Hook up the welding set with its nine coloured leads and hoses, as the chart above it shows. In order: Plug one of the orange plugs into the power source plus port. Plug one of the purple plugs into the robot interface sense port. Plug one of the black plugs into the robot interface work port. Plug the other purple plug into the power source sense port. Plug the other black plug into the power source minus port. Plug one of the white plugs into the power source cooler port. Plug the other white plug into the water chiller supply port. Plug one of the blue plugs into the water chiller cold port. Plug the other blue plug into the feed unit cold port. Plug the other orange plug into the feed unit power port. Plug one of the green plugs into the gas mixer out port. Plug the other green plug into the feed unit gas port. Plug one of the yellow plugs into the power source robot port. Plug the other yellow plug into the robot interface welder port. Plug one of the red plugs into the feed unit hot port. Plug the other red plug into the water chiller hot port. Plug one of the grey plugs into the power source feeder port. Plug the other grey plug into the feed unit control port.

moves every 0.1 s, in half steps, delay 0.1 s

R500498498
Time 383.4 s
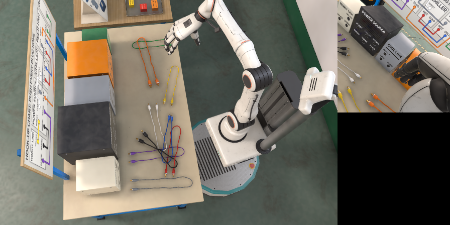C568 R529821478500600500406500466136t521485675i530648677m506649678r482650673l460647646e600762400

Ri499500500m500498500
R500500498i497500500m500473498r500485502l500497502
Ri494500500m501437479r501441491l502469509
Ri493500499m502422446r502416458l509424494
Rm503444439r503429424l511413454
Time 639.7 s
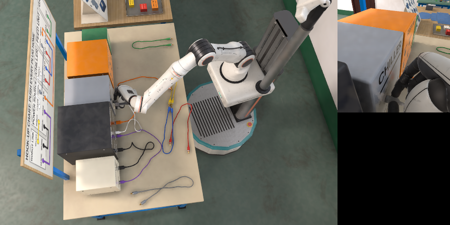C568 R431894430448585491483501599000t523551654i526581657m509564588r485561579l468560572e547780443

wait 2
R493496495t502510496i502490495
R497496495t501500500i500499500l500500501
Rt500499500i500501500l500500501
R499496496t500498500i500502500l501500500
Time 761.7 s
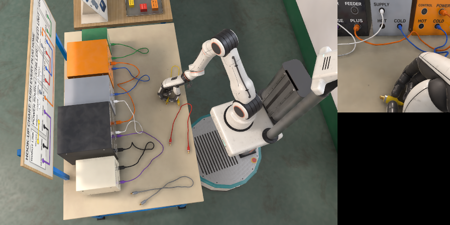C568 R510921445487586450403500526000t525550654i526580656m509561601r486557590l470556581e571771449

R500478500t500507497i500493497m500500495r500501496
R500470500m500500496r500501496l500501497
R502464498m500500496r500501496l500501497
R502462498t501508497i502492496m500500496r500501496l500501497
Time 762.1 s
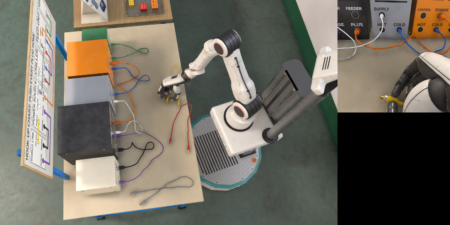C568 R510916445486586450404500526000t524550654i526580657m509561595r486558585l470557577e573768446

R500476498t501510496i502491495m500500496r500501496l500501497
Rt501511495i502489494m500501497l500501497
Rt501510495i501490494m500502498r499502498l500501498
Rt501507497i501493497m500502498r499502498
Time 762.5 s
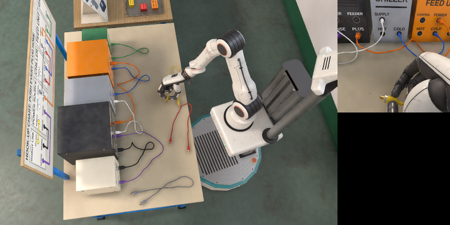C568 R510912445486586450404500526000t524551655i526580657m509562591r486559581l469559573e576764443

R498494498t501508496i502492496m500502498
R488476489500506500500m500501499r500502499
R472456476500514500500t501509496i502491495
R447438457502522500500t501510496i501490495
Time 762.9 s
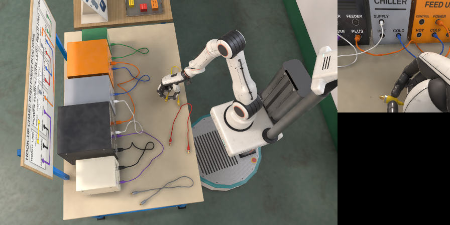C568 R507909444485586451404500529000t525551654i526581657m509564589r486561579l469559572e576763441

R429434439502530498500t502512495i502488494
R421436425502534498500t502514493i503487492
R424442422502534500500t502516492i503485491
R438456431502530500500t502517491i503483490
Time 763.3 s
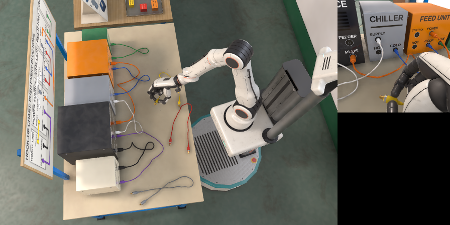C568 R491895431475586456413501550000t525551655i527580657m509564589r486561579l469559572e580753422

R449466439502524500500t502519490i502481489
R461476449502520500500
R467480459502518502500t503521489i497480488
R473482464502516502500
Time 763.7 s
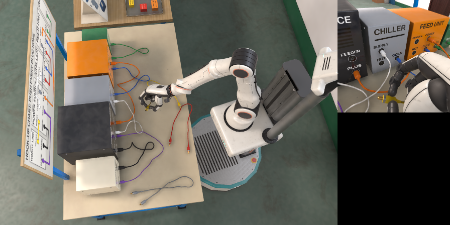C568 R480889419468587462424500565000t524551655i534579657m509564589r486561579l469559572e583750410

R476486467500514500500
R478488467500514500500
R480490467502514500500
R484492468502514500500
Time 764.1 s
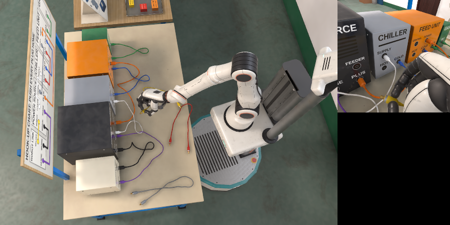C568 R474886412464587466431500572000t523551655i526580658m509564589r486561579l469559572e584749405

R482492468500514500500
R482492468500514500500
R483494464500514500500
R482494458500516500500
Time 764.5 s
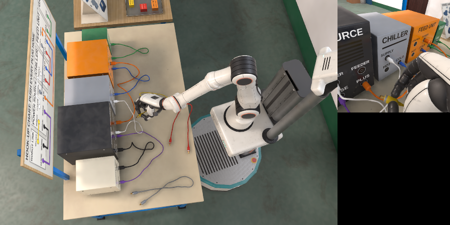C568 R470885405461587469438500578000t523551655i526580658m509564589r486561579l469559572e582750401

R479494451500518498500
R478498445500522498500
R478502436500526498500
R479506422500530498500
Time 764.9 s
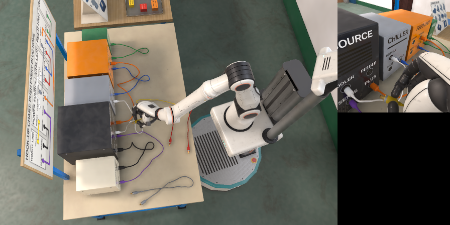C568 R465884394457587476452500587000t523551655i526580658m509564589r486561579l469559572e578751396

R480514408500534498500
R481524400500538498500
R479536400500538498500
R477540412500530498500
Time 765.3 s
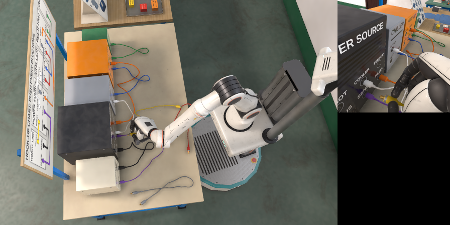C568 R459887374454588489476500597000t523551655i526580658m509564589r486561579l469559572e568758383

R471536441500516500500
R473522472
R483508493
hold
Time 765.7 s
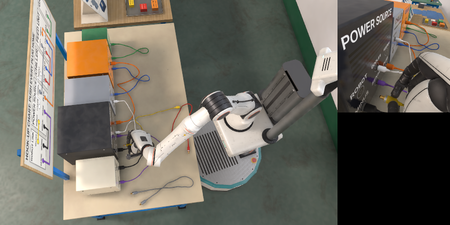C568 R454895363454588495487499599000t523551655i526580658m509564589r486561579l469559572e558769371

Rt506520490i504482489
Rt505515492i503486491m500500499r499501499l500501499
Rt505511495i502490494m500501498r499501498
Rt504510495m500500499r500500499
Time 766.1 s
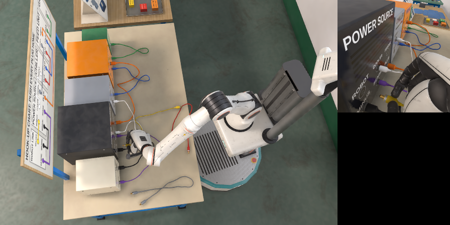C568 R453894363453588494487500599000t524551655i526580658m509564588r486562579l468560572e558769371

R501498504
Ri502491495m500500501l501499501
R501498504
R502498502500502500500
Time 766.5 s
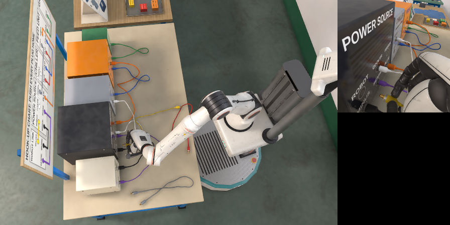C568 R453894363453588494487500599000t525550655i526580657m509564588r486561578l468560571e558769371

hold
R498498500500500498500
R478498496502492490500
R459498490502486482500
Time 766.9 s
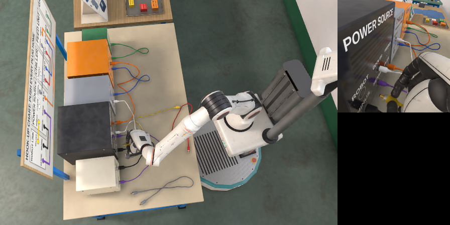C568 R453894363455589494486500599000t525550655i526580657m509565588r486561579l469559572e557769371

R457498489501490486500m500500501r499500500
R471496494t503513494i502489494
R486496499500500500500t503515493i502487493
Rt503514493
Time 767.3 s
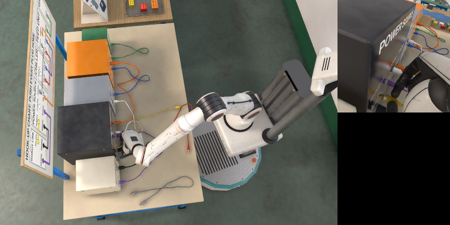C568 R445894361462592492481500598000t525551655i526580657m509565589r485561579l468559572e553773371

Rt503510495i502491495m500500499
Ri502491495
hold
hold
